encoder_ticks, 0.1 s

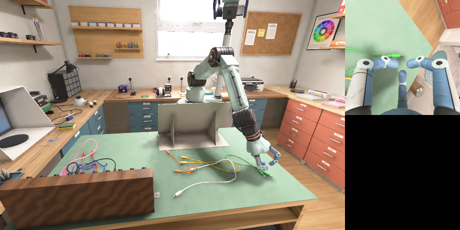R joints -3 53 79 50 35 -46, 648 152 874, 25 46 -85, 94 9 32, 20, tips 0 -18 133, 16 9 133, -16 9 133. Torso joints 307. Base. Camera 1138 -344 1339, -92 13 -38, 14 99 1
2009,2654,2945,2612,2451,1521,20,0,-18,133,16,9,133,-16,9,133,307,0,0,2048

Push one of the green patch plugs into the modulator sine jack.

2016,2669,2945,2674,2457,1530,20,0,-17,133,16,9,133,-16,9,133,307,0,0,2048
